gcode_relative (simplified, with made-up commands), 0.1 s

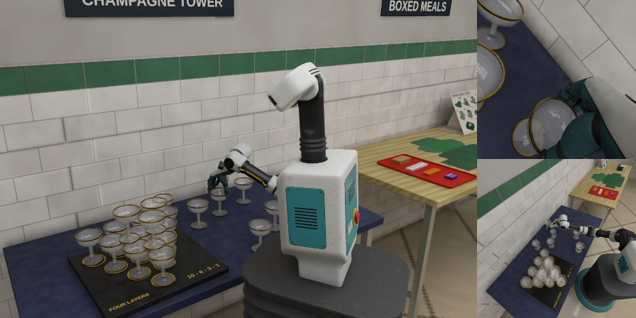R 558 -481 103, 0 0 -100, 98 -19 0, 80, tips 15 0 126, 21 95 126, 4 96 125, -13 93 122, -28 94 108. Base. Camera -218 940 825, 41 -85 -33, -90 -43 0

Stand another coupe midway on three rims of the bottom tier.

G91 G1 X-0.1 Y-0.1 Z6.9 A0.0 B0.0 C0.0 S64.5
